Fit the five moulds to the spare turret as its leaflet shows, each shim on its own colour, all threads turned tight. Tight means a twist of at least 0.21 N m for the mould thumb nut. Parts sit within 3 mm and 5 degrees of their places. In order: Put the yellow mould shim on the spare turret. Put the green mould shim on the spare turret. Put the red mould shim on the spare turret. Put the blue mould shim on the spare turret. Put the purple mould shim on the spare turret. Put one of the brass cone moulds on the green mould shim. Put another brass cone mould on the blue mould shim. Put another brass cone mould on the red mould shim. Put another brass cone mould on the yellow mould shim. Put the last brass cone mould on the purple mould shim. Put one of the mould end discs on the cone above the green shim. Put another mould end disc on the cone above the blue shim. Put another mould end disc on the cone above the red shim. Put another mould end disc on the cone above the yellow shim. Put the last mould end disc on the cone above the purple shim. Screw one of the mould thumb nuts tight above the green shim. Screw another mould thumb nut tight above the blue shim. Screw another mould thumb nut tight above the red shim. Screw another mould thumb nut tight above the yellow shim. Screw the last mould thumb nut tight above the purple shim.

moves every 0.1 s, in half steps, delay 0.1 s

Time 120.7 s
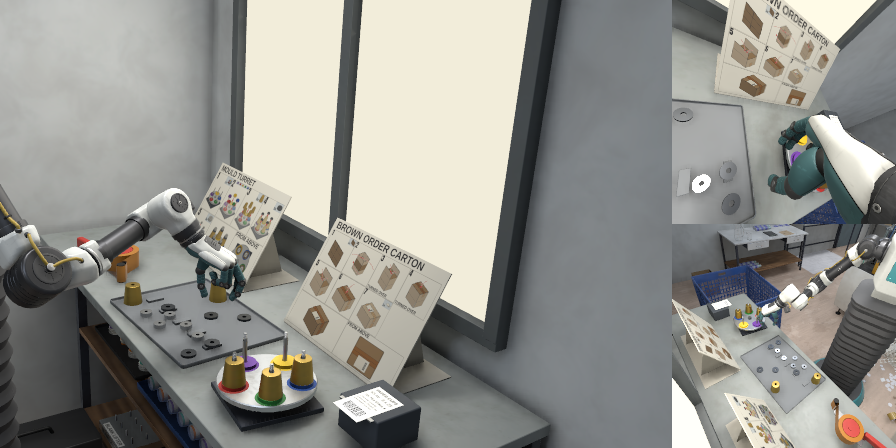C518 R446662620500600500600500501048t515515624i523578626m506578625r490540566l479539560e372632558

B501499537
B501500527
hold
hold
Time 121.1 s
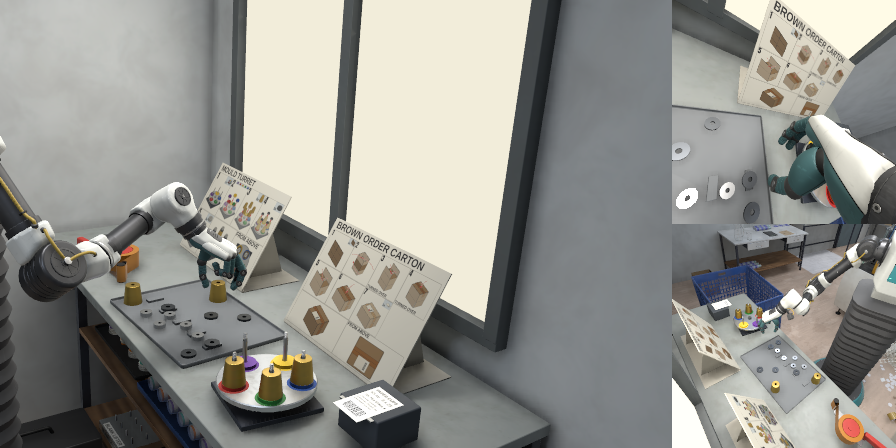C518 R444663634500600500600500510048t515515624i523578626m506578625r490540566l479539560e375632565

hold
hold
hold
hold
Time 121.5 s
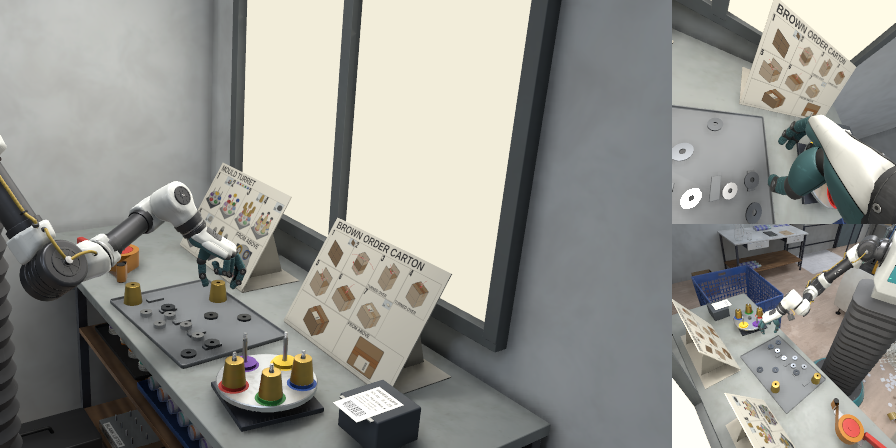C518 R444662634500600500600500510048t515515624i523578626m506578625r490540566l479539560e375632565

hold
R491498540500486500500t500498500i500502500m500502500
R484498577500470500500
R480498606500460500500
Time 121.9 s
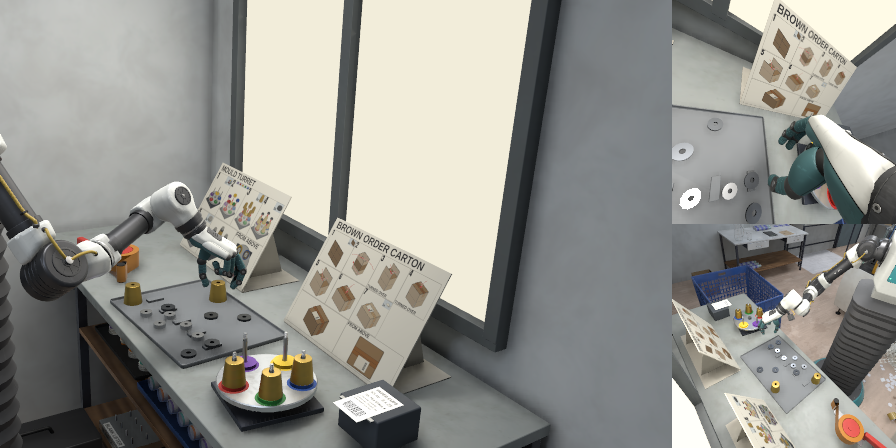C518 R444663635500600500599500512048t515515624i523579626m506578625r490540566l479539560e375633567

R479502607500460500500
R479504610500458500500
R477508606500458500500
R479510605501458499500
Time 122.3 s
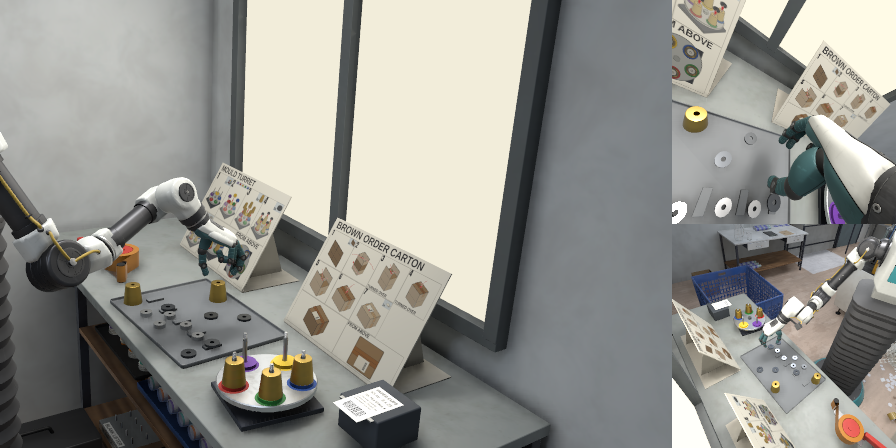C518 R440663656500600499592500539051t515514624i523580626m506580625r490540566l479539560e369638587

R479514605501458499500
R479520602501460499500
R479528602500458500500
R480540595500458500500
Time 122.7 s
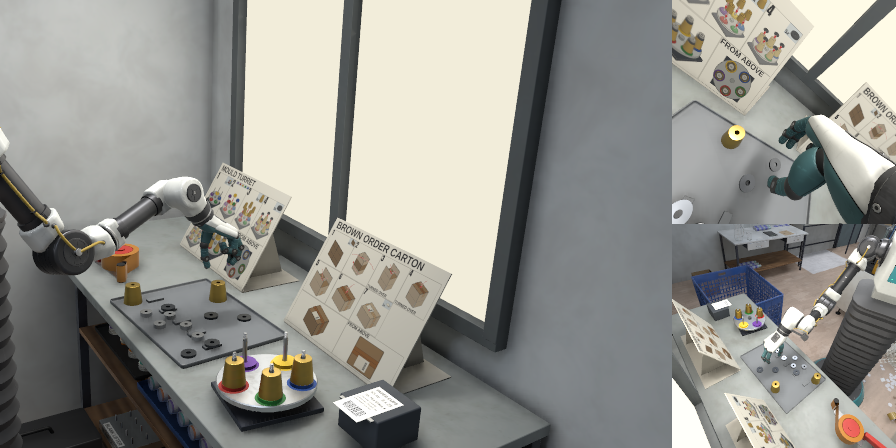C518 R436668680500600499575500566051t515514624i523580626m506580625r490540566l479539560e365636608

R482550586503460500500
R486564563503462500500
R491568540501466499500
R494548516501480499500
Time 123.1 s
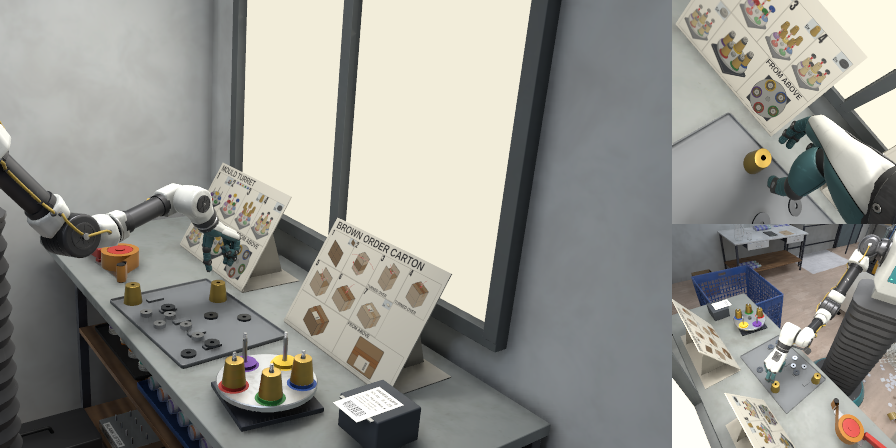C518 R434679696500600499554501584051t515514624i523580626m506580625r490540566l479539560e366631618

hold
R497500497
R497496497500500500500
hold
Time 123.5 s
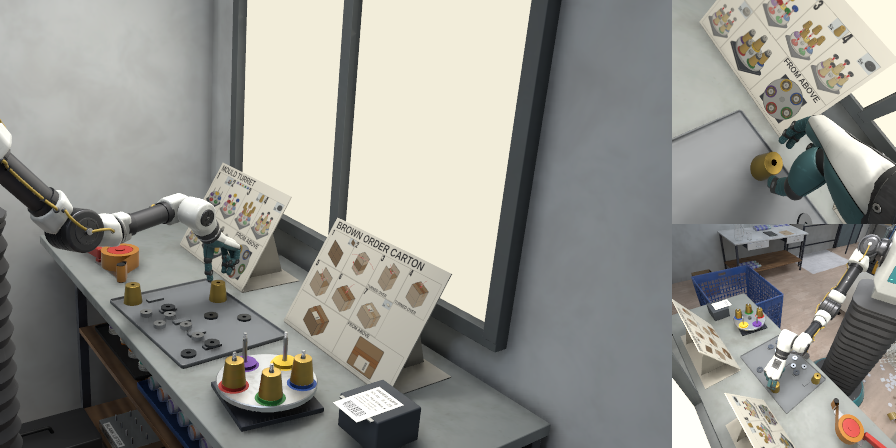C518 R433684697500600500549500587051t515514624i523580626m506580625r490540566l479539560e366630619

hold
R499512499
R499526499
R497536497
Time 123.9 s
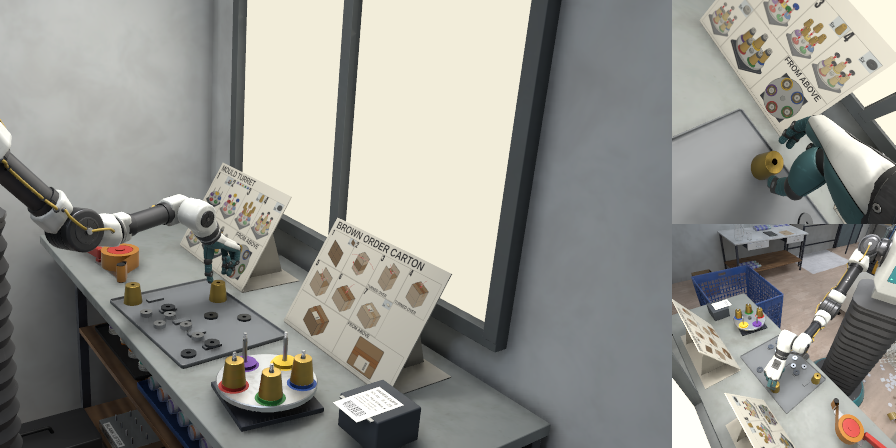C518 R433685697500600500549500587051t515514624i523580626m506580625r490540566l479539560e366630619

R499532499
R497524497
R497514500500500500500
R496506499
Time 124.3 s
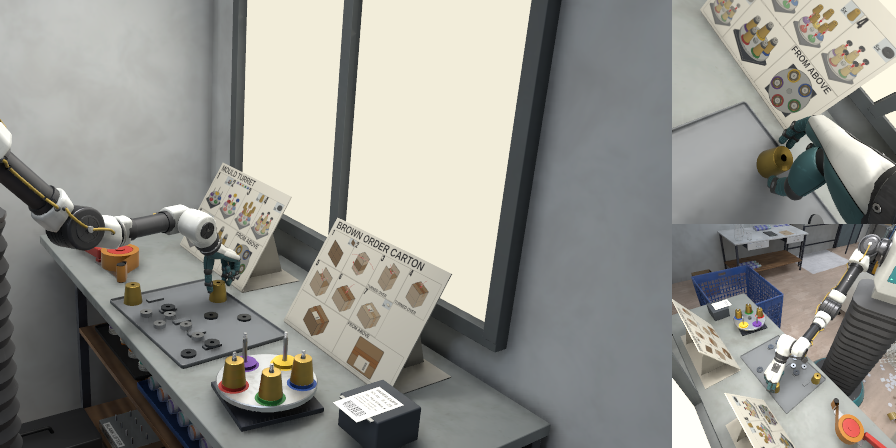C518 R433692697500600500549500587051t515514624i523580626m506580625r490540566l479539560e366630620

hold
hold
R499496499
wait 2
R499502499t500505500i500495500m500495500
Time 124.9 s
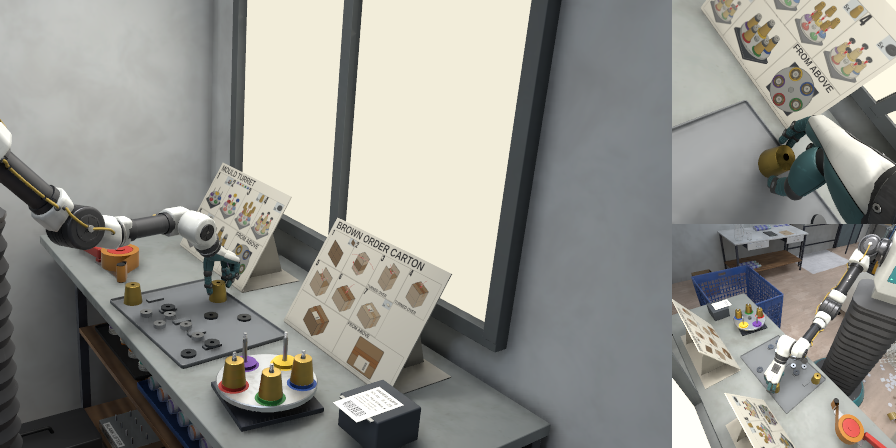C518 R433693697500600500549500587051t515514624i523580626m506580625r490540566l479539560e366629621

R499506499
Rt500505500i500495500m500495500
Rt500504500i500494500m500495500
Rt500504500i500494500m500495500
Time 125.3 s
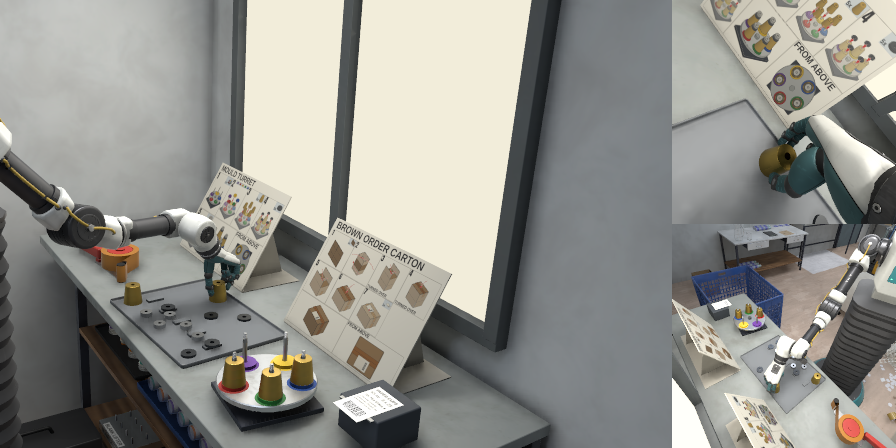C518 R433694697500600500549500587041t515519624i523575626m506574625r490540566l479539560e366629621

Rt500504500i500496500m500495500
Rt500506499i500495499m500498499
R496498499t502520495i499489497m500492497r500500498l500501498
Rt503533489i498483495m500486494r500500497l501500497
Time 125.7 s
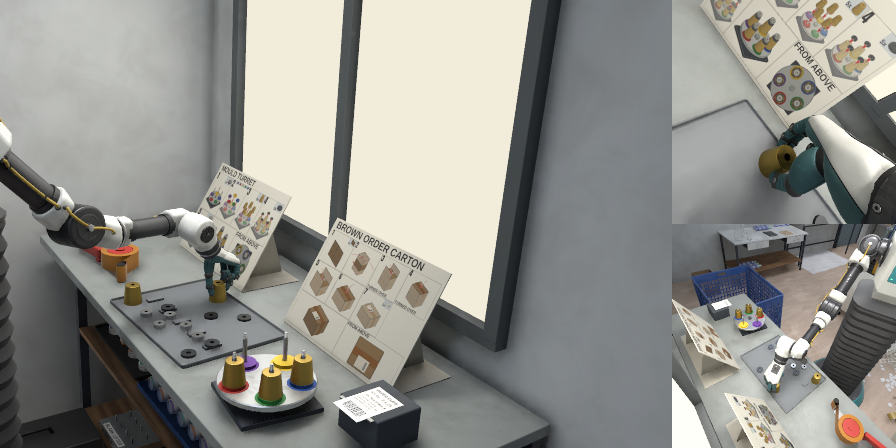C518 R433694697500600500549500587036t515520625i524571626m506571625r490540566l479539560e366629621

R496496499t504536487i498481494m499484494r500500497l501501497
R499488499t504536487i498480494m499483494r500500497l501501497
R499478499r500500497
R500464500500504500500i497480494r500500497l500500498
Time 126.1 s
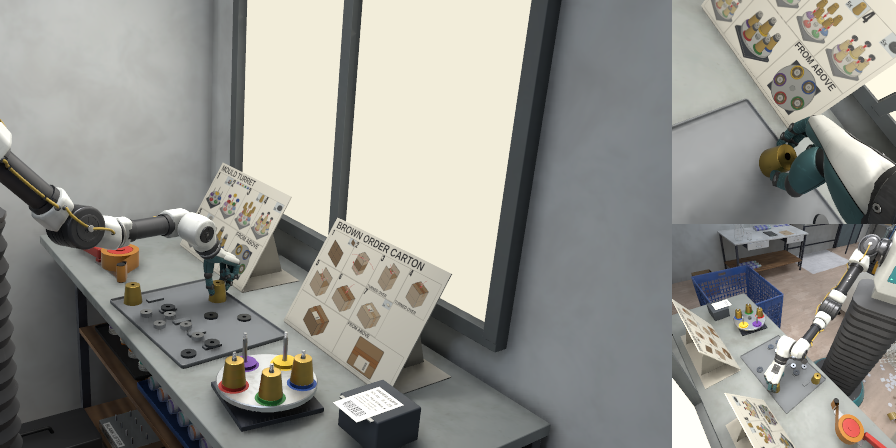C518 R433694696500600499549501587033t515522624i525570626m506571625r490540562l479540556e366629621

R501450496501510499500r500500497l500500498
R505434486501520499500
R514416470500526500500r500501498l500501498
R526410450500532500500
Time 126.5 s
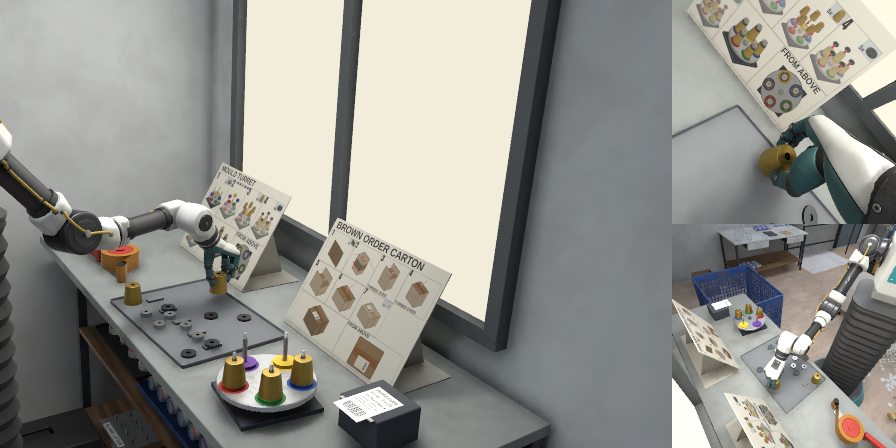C518 R434685695500600500557500582033t515522624i524571626m505571625r490540559l479540553e365631618

R536414430500536500500
R544430413500540500500r500501498l500501498
R547438405500540500500
R549450401499540499500
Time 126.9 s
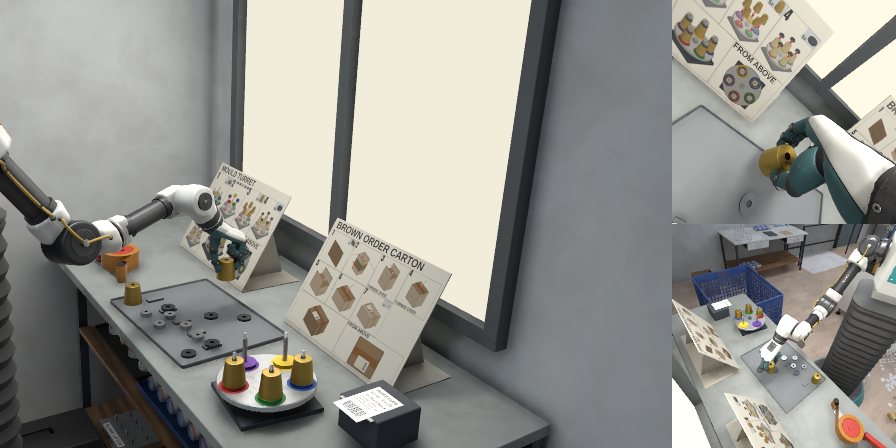C518 R443670678500600500577500563033t515522624i524571626m505571625r490542556l478542551e369635605

R550456400499540499500i497479494r499502499
R551464401500540500500
R553468399500540500500
R553472397499540501500
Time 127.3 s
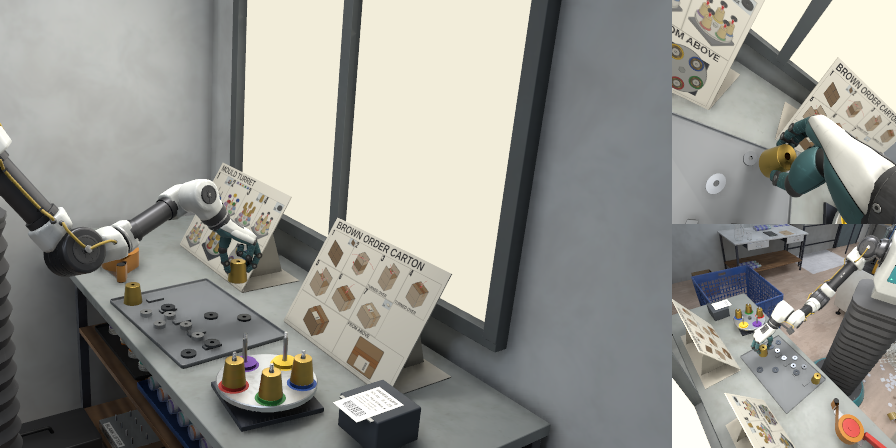C518 R452664661500600500590500543033t515522624i524570626m505570625r490543555l478542551e374634595

R551474395497538500500
R551476395499538499500
R552480394499540499500
R552482394500540500500
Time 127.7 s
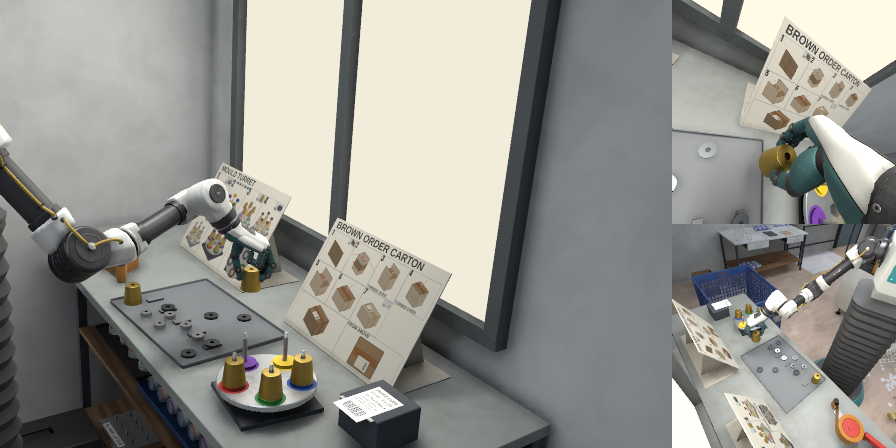C518 R462660640500600500598500518033t515522624i524570626m505570625r490543555l478542551e382629580

R553484397500540500500
R554484395500540500500
R552486394499540499500
R552488394499540499500
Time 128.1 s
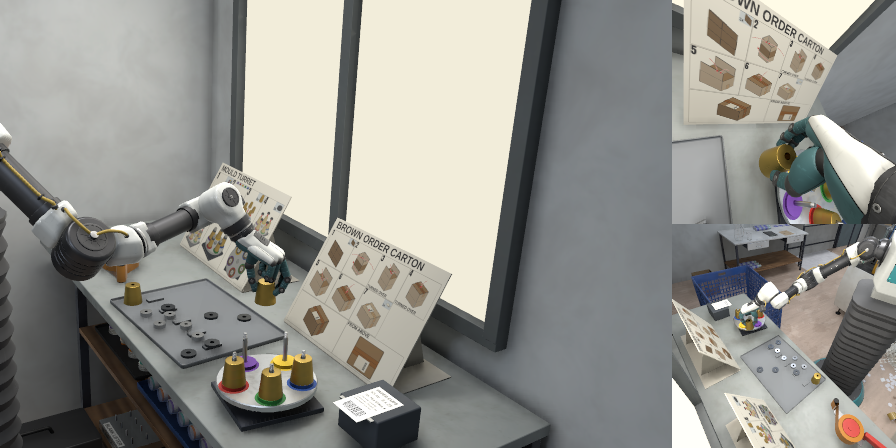C518 R473659620499600500600501490033t515522624i524570626m505570625r490543555l478542551e389621567

R551490395499538499500
R549490401500536500500
R544490413500534500500
R525490445500522500500
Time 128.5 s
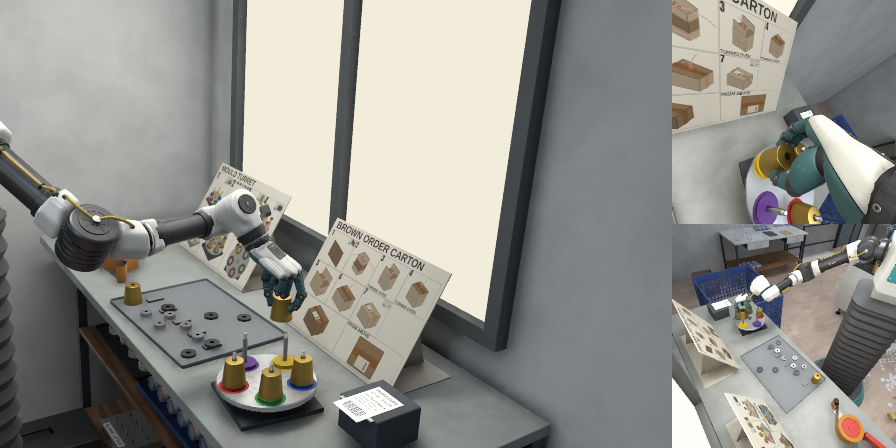C518 R485658598499600501593501463033t515522624i524570626m505570625r490543555l478542551e394611559

R507492477
hold
R496492502499500499500
R496492502
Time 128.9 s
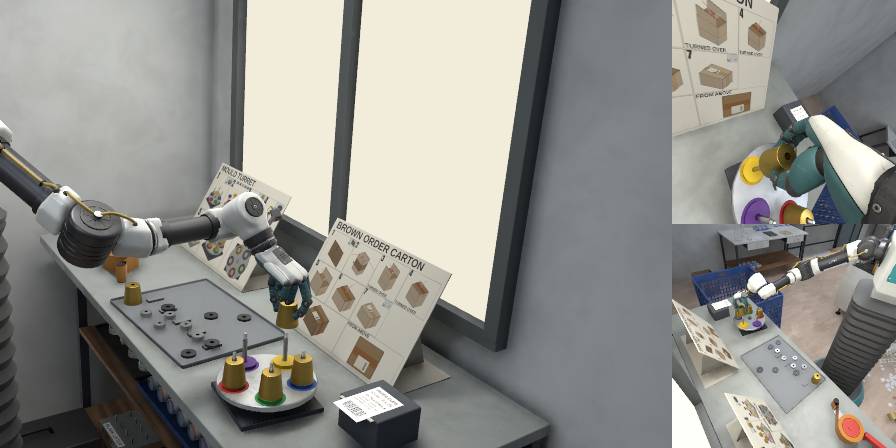C518 R486658595499600500591501459033t515522624i524570626m505570625r490543555l478542551e395610559

hold
hold
R496502499
R496512496
R494516497
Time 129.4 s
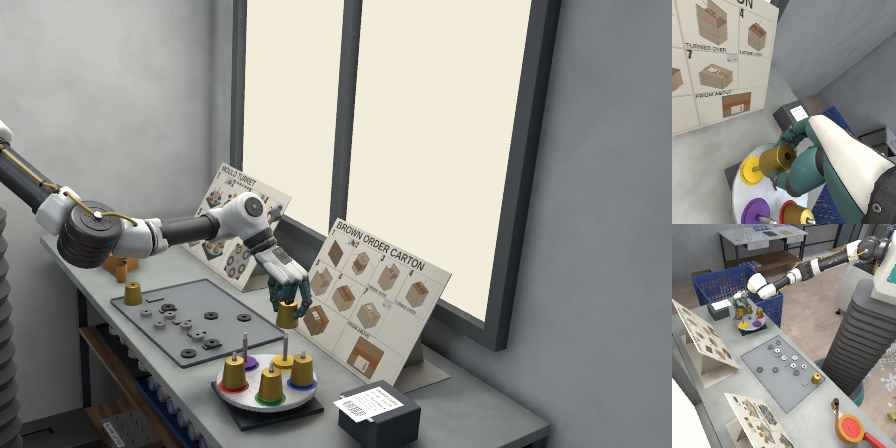C518 R486659595500600500591500459033t515522624i524570626m505570625r490543555l478542551e394611559

R496510499
R497506500t505536487i496479493
R497508500
R497514500
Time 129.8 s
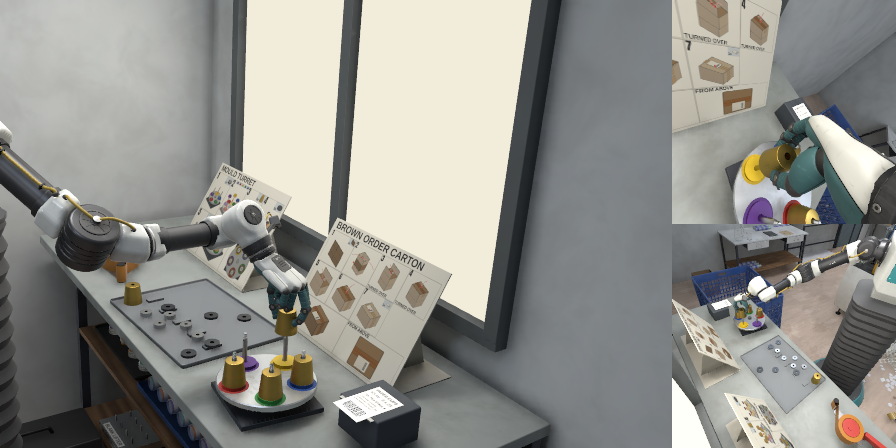C518 R486663594500600500591500459033t515522624i523571626m505570625r490543555l478542551e393613561

R497524500
R497538500
R496548499
R494550500
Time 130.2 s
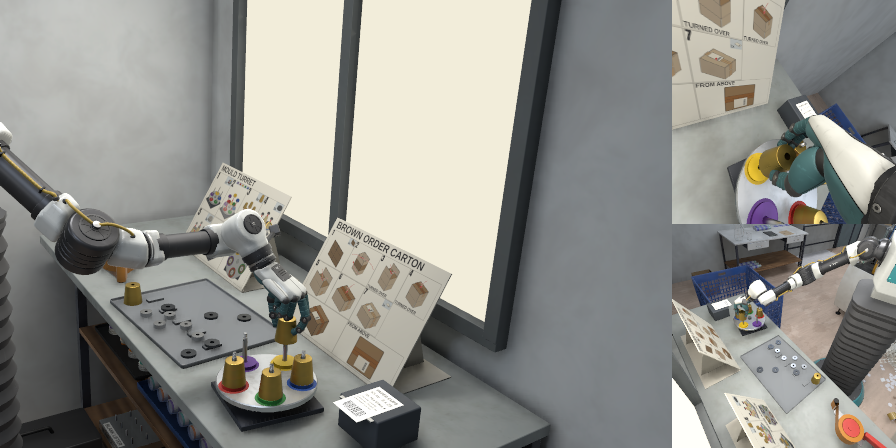C518 R486670594500600500591500459033t516522624i523571626m505570625r490543555l478542551e391617565

R496540502
R497528500
R497516500
hold
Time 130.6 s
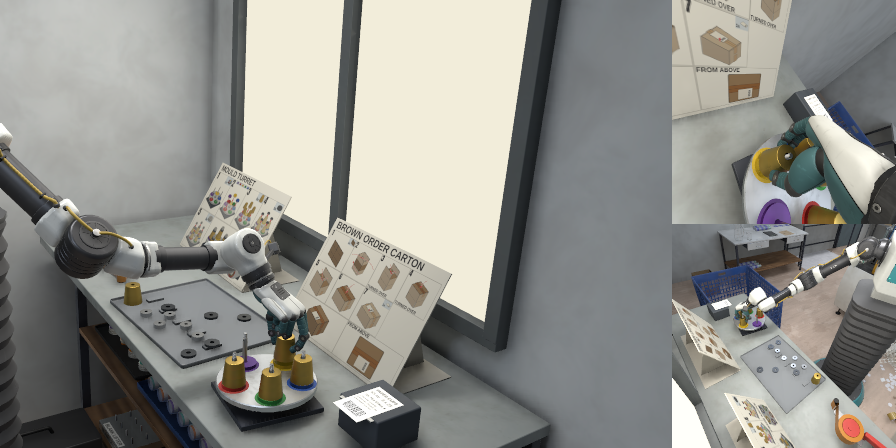C518 R486679594500600500591500459033t516522624i522571626m505570625r490543555l478542551e390620568

hold
hold
R497496500t501519495i499489497m501491497
Rt500501500i500499500m500499500
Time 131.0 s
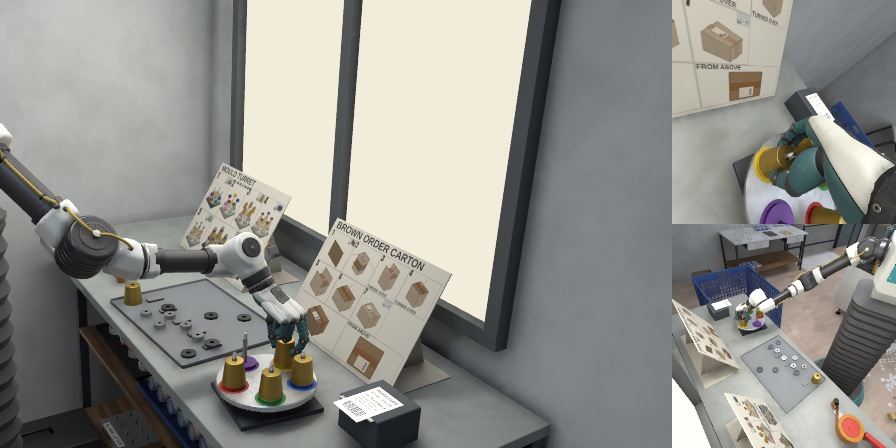C518 R486680594500600500591500459034t516522624i523571626m505570625r490543555l478542551e389621569

Rt500498500i500502500m500502500
Rt500497500i499504500m500504500
Rt500491500i500510500m500510500r500499502l500499501
Rm501511500r500498506l501497503
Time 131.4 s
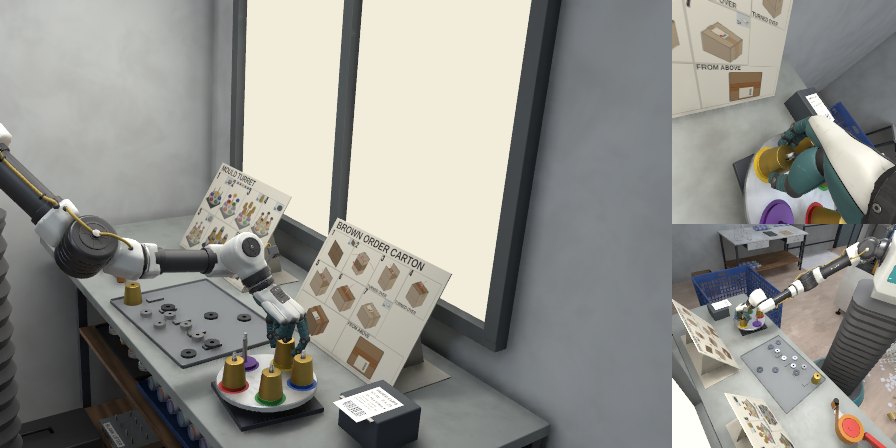C518 R486680594500600500591500459041t515518625i522574626m505574625r490543555l478542551e389621570

Rt500496500i501504500m501505500r500499504l500499504
Rm501500500r500497504l500499503
Rt500502500r500499505l501499505
hold
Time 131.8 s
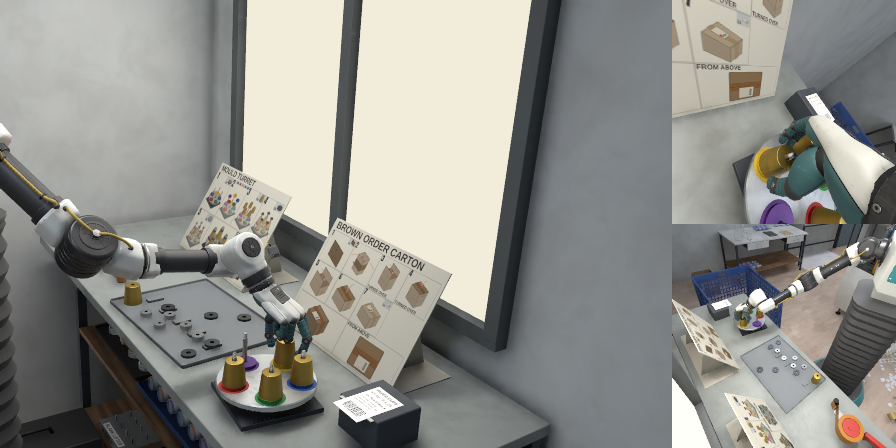C518 R486680594500600500591500459053t515513625i523581626m506581625r490540561l478540555e389621570

R496482499r500501503l501500504
R497458500r500500502
R489432506500492500500
R471418520500476500500
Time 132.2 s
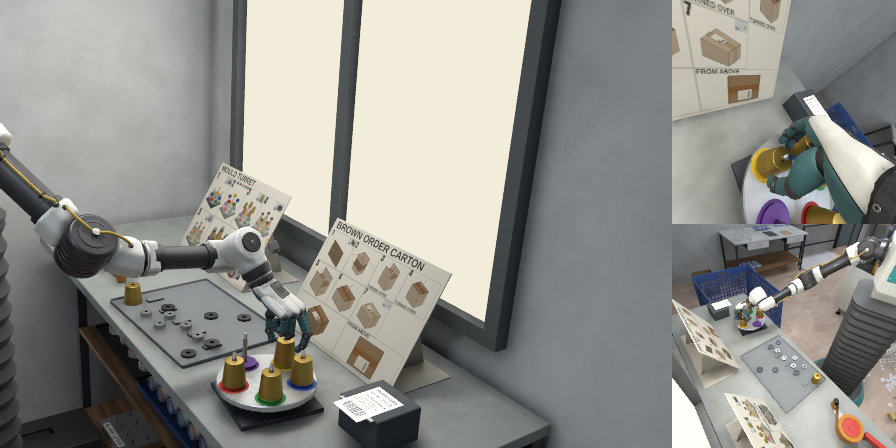C518 R486674595500600500592500460052t515514625i523580626m506580625r490540566l479539560e390618565

R447426541500458500500
R424448561500444500500
R409472571501438501500
R404486577500436503500
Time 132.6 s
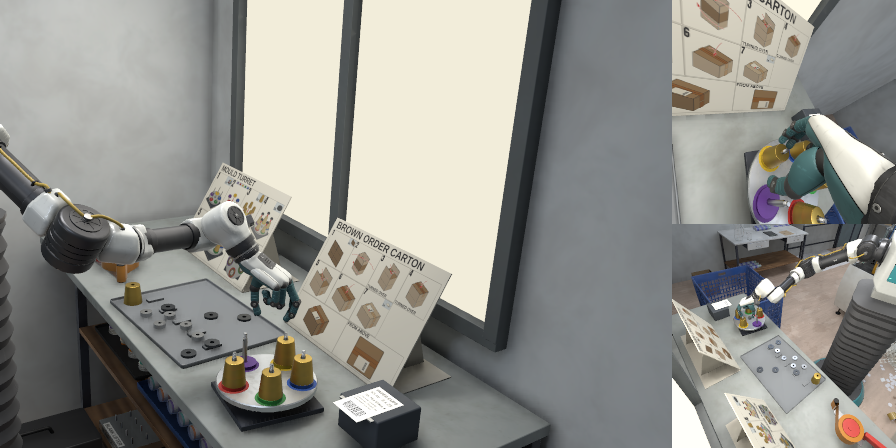C518 R475663603501600499599499487052t515514625i523580626m506580625r490540566l479539560e391610551

R402492579500436503500
R402496582501436501500
R402498582501434501500
R404498580501434501500
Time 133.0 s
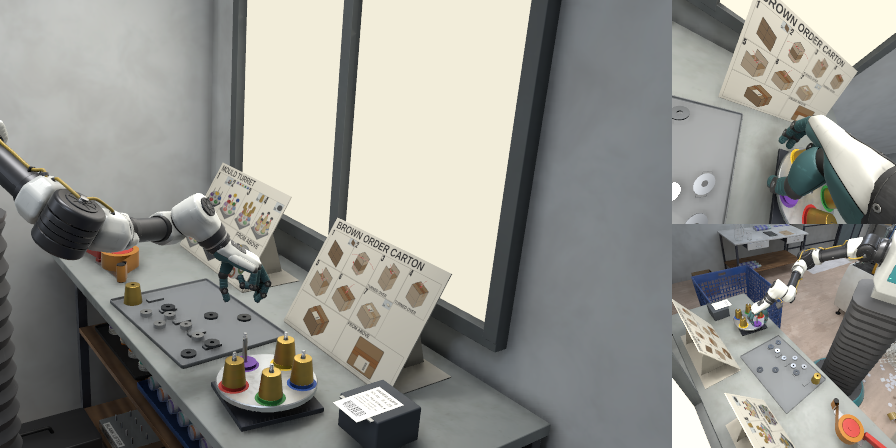C518 R455662620500600499594500535052t515514625i523580626m506580625r490540566l479539560e392600541

R404498580501434501500
R404500580501436501500
R405502579501436501500
R407502580500436500500
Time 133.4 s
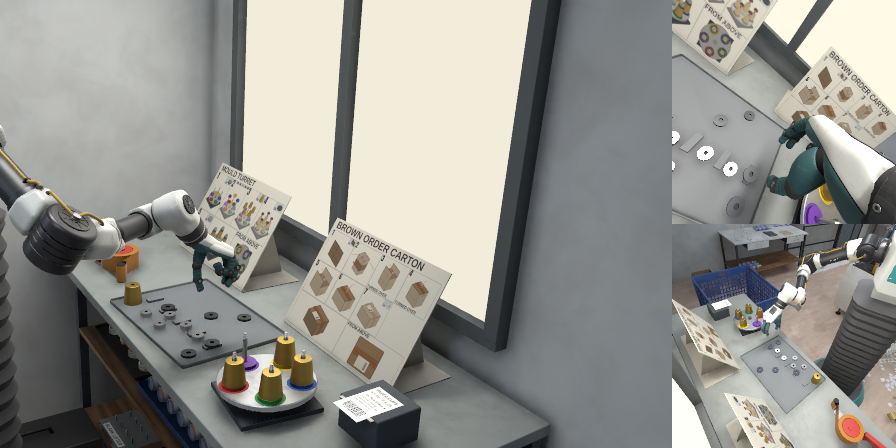C518 R436663635500600500570500571052t515514625i523580626m506580625r490540566l479539560e386611544

R407502580500436500500
R404504580500436500500
R405508579500436500500
R406508577500436500500
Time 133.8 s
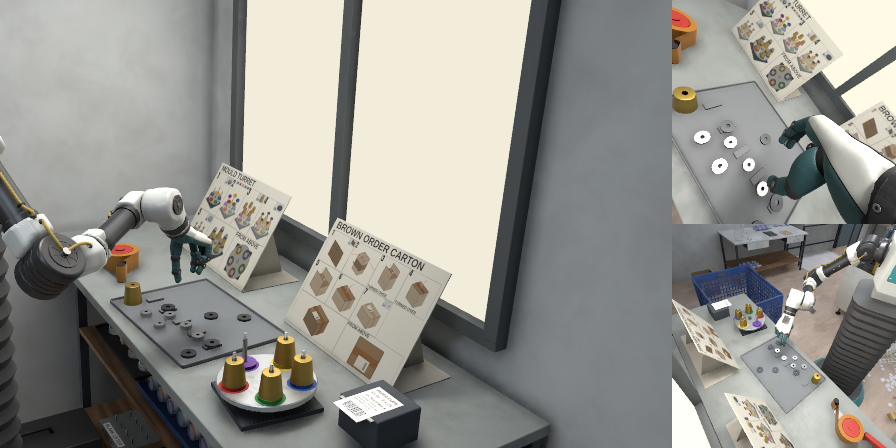C518 R418664651500600500534500594052t515514625i523580626m506580625r490540566l479539560e376629557

R406512577500436500500
R408514576500436500500
R408518576500436500500
R411522576500436500500
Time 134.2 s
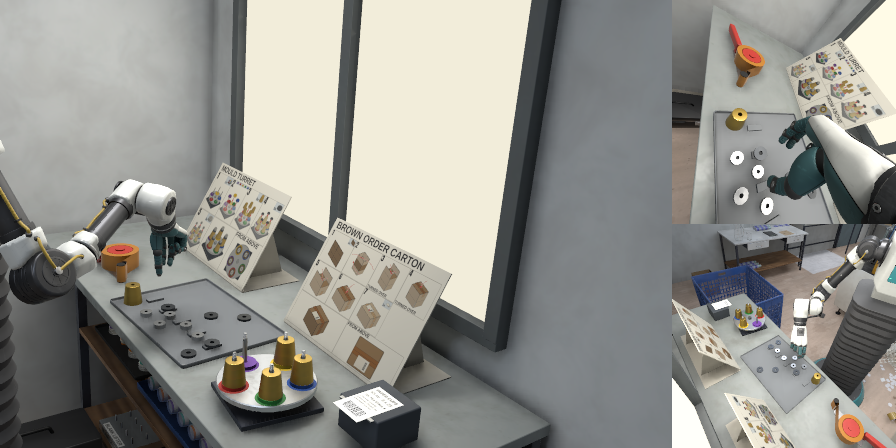C518 R400667666500600500491500600052t515514625i523580626m506580625r490540566l479539560e364641578

R409530574500436500500
R413540573501436501500
R424552561501440501500
R443564546500444500500
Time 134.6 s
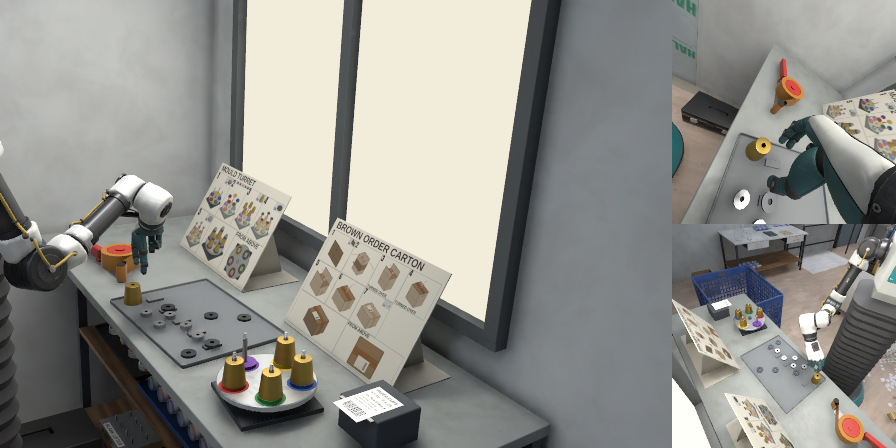C518 R383676680499600500450500587052t515514625i523580626m506580625r490540566l479539560e352644600

R463556526501458499500
R482530511
hold
R499496499500500500500
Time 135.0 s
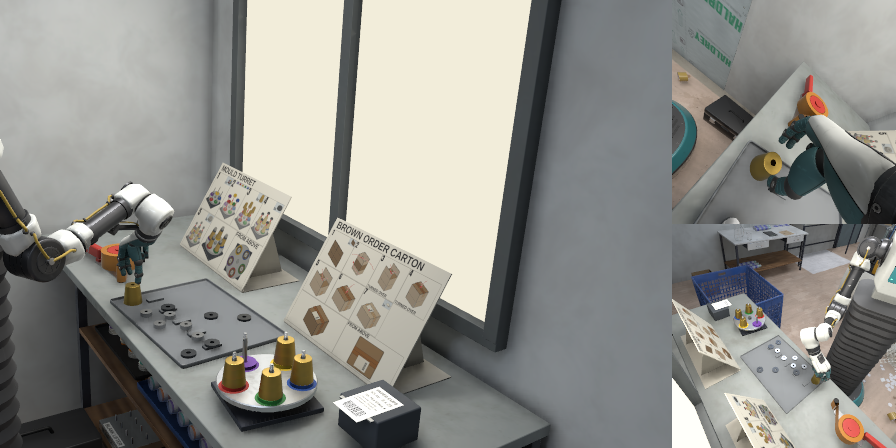C518 R379683684500600500435500576052t515514625i523580626m506580625r490540566l479539560e349643606

hold
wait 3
R500498500
R500500500
hold
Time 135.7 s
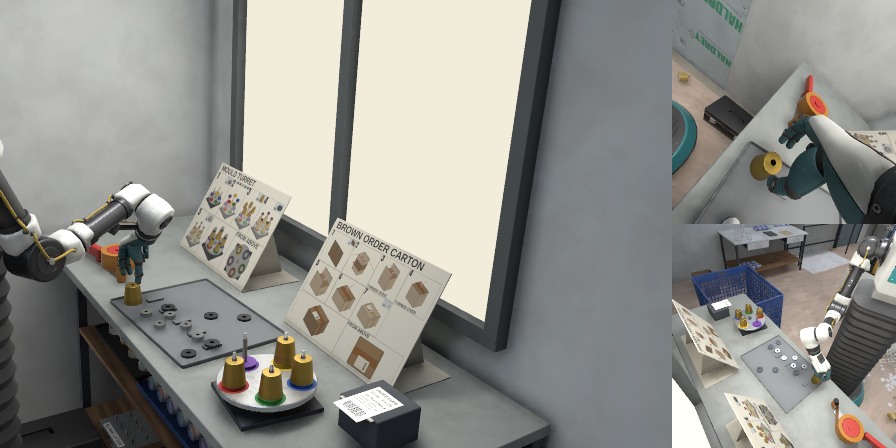C518 R379683684500600500435500576052t515514625i523580626m506580625r490540566l479539560e349643606

hold
hold
R499512499
R497528497
R497538497
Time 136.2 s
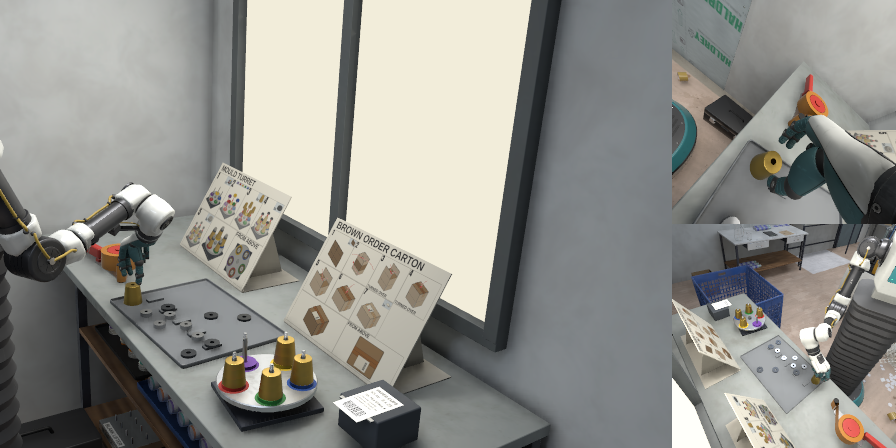C518 R379685684500600500435500576052t515514625i523580626m506580625r490540566l479539560e349643606

R497534500501500499500
R497526500
R497516497
R499506499
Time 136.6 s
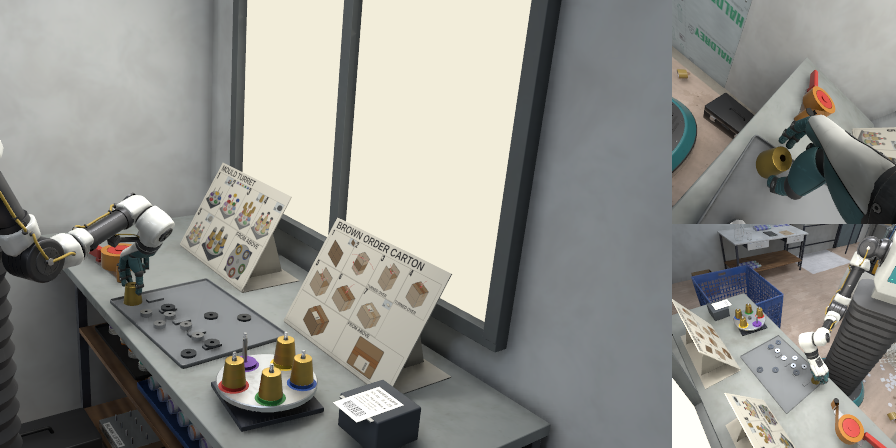C518 R379692684500600500435500576052t515514625i523580626m506580625r490540566l479539560e349643606

hold
hold
hold
R497502500t500505500i500495500m500495500
R497508500
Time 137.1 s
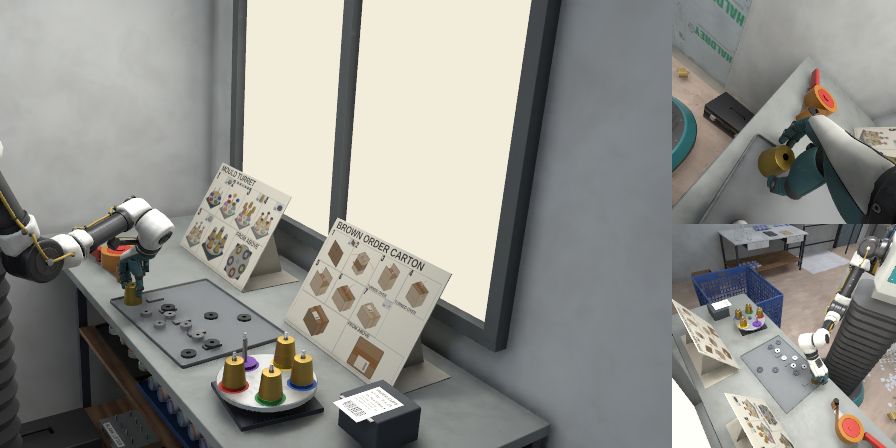C518 R379693684500600500435500576051t515514625i523580626m506580625r490540566l479539560e349643606

Rt500505500i500495500m500495500
Rt500504500i500494500m500495500
R499498499t500504500i500493500m500495500
Rt500504500i500493500m500495500
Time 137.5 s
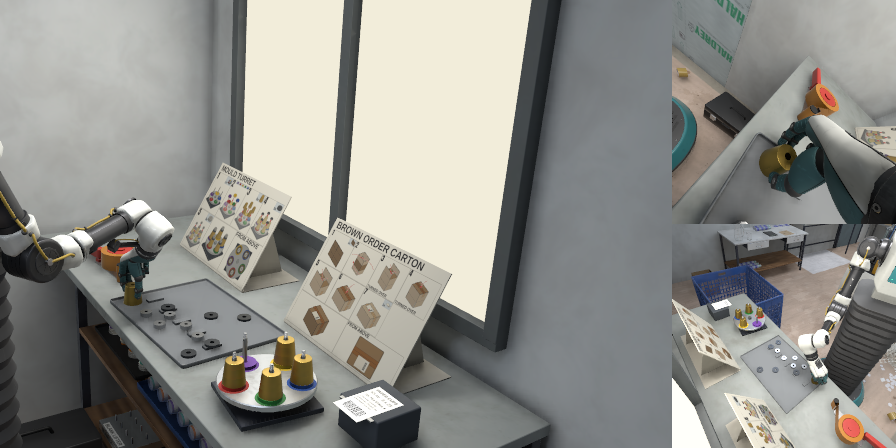C518 R379694684500600500435500576039t515520625i523573626m506573625r490540566l479539560e348643606

R499498499t500507499i500496499m500497499
Rt501522494i499490497m500492497r500500497l500500498
Rt503535488i498484495m500486494
R497496500t504536487i498482495m500484494r500500497l501500497
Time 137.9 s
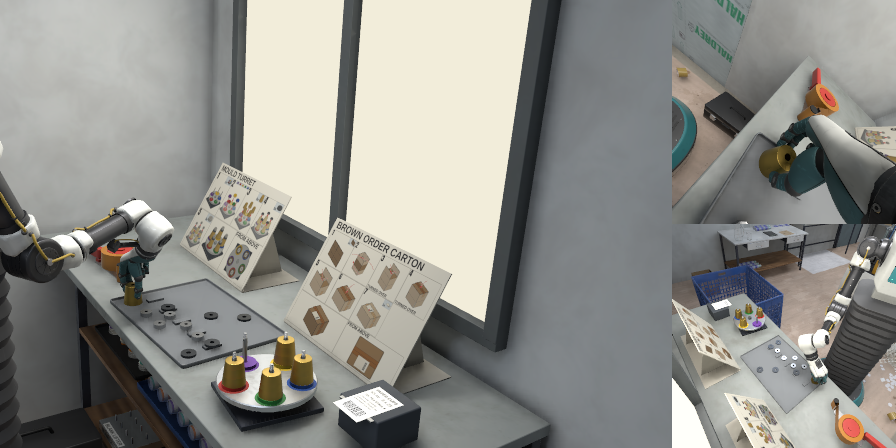C518 R379694684500600500435500576035t515522624i524571626m506571625r490540564l479539559e349643606

R497488500t504537486i498480494m500482493r500500497
R497476500r500500497l501501497
R499462501r500500497
R501450499r500500497l500500498
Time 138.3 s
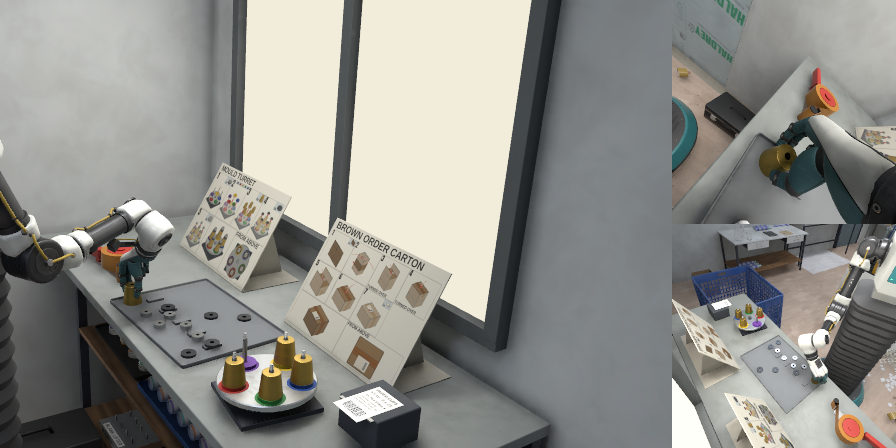C518 R379693683500600500435500576033t515523624i525571626m507571625r490540561l479539556e348643605

R508430491500502500500i496480494r500501497l500500498
R519412476500504500500
R536406460500506500500r500501498l500501498
R555412442500506500500
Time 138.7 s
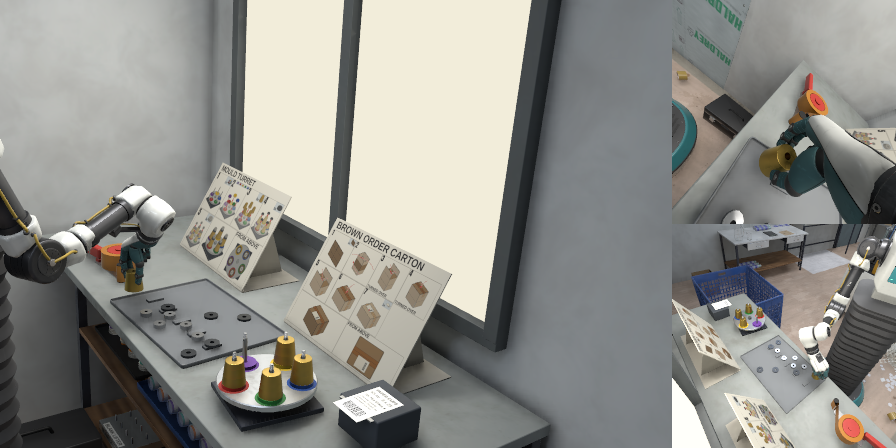C518 R382679681500600500436500577033t515523624i524571626m506571625r490541558l479540553e354643601

R568426430500506500500
R575438422t505536486r500501499l500501499
R578452417499506501500
R579458415499506501500
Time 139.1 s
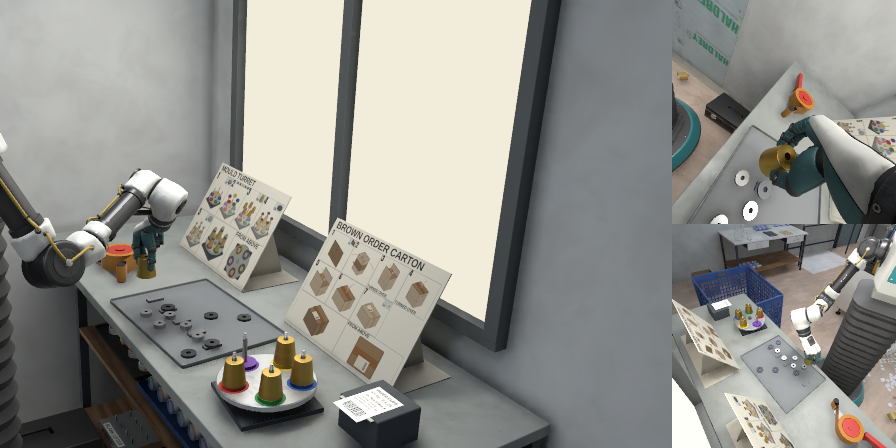C518 R394668669500600500439500579033t515523624i524571626m506571625r490541557l478541552e368639588

R579466415500506500500r499501499
R580470414499506499500
R583474413499506499500
R583478413500506500500
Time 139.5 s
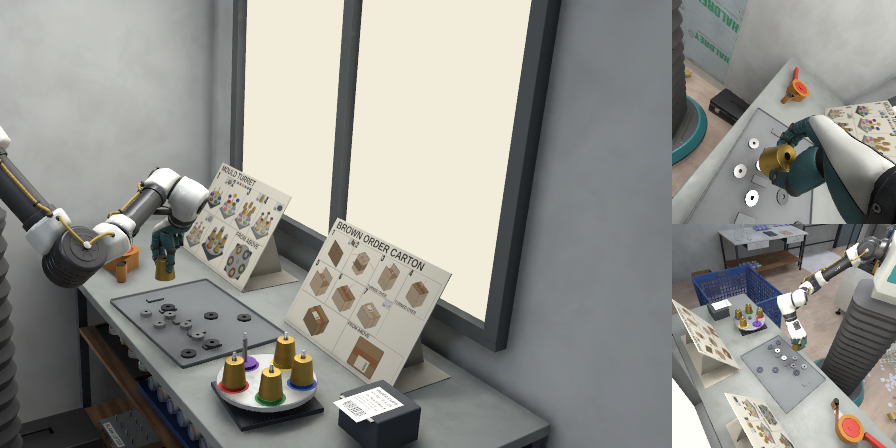C518 R410662652500600500442500582033t516523624i524571626m506571625r490542556l478542551e386624567

R585482412500506500500
R585484412500506500500
R585486412499506499500
R583488413499506499500
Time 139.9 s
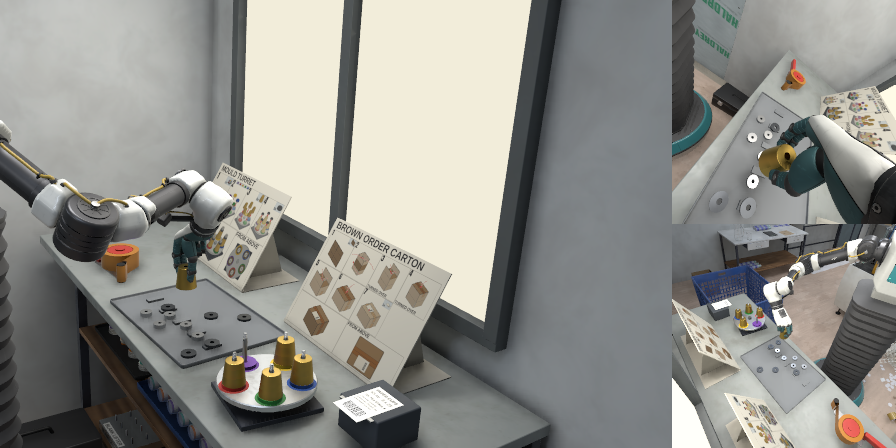C518 R429659632500600500446500584033t517523624i524571626m506571625r490543556l478542551e398597550

R579490418500506500500
R571490427500504500500
R543492452
R513492479
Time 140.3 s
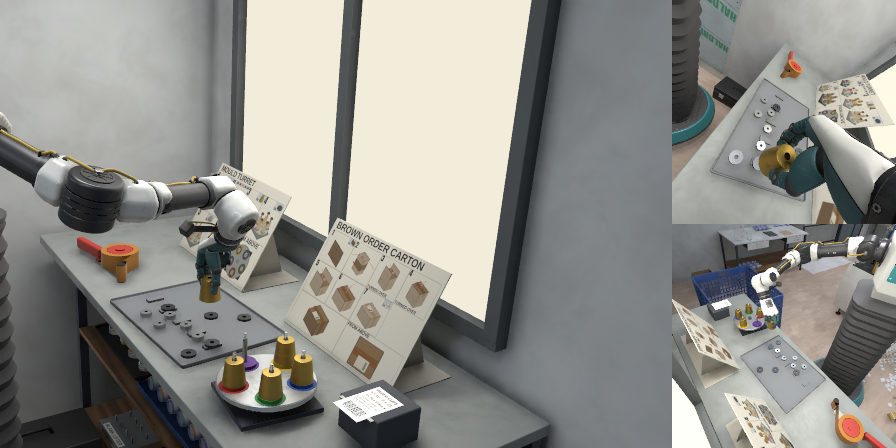C518 R443658618500600500449500586033t517523624i524571626m506571625r490543556l478542551e400589548

R497492497
hold
hold
hold
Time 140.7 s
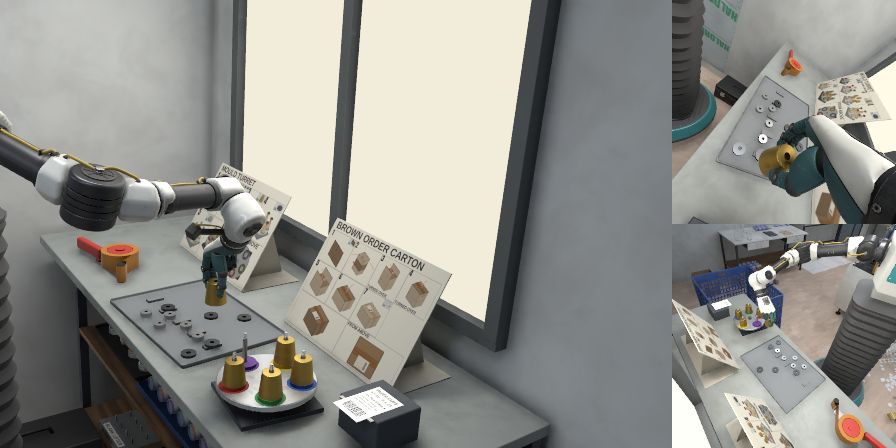C518 R445658616500600500449500586033t517523624i524571626m506571625r490543556l478542551e400589548

hold
R496494499
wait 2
Rt502536486i497479494
hold
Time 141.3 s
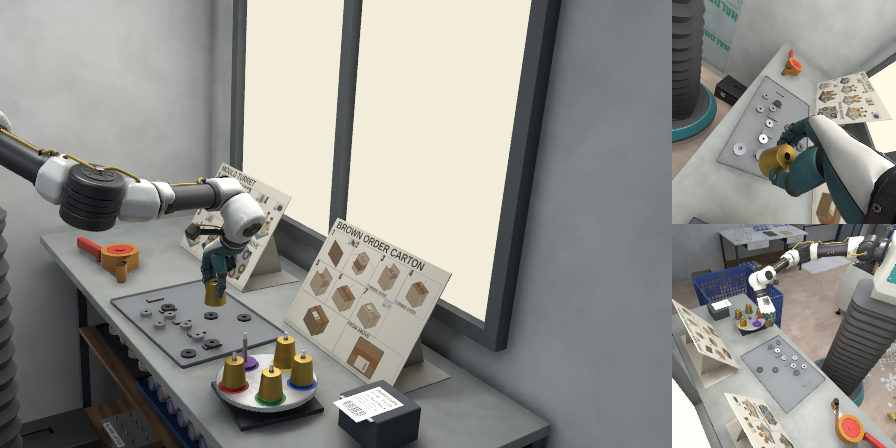C518 R445658616500600500449500586033t517523624i524571626m506571625r490543556l478542551e400589548

hold
B503497495
B510488481
B518477463
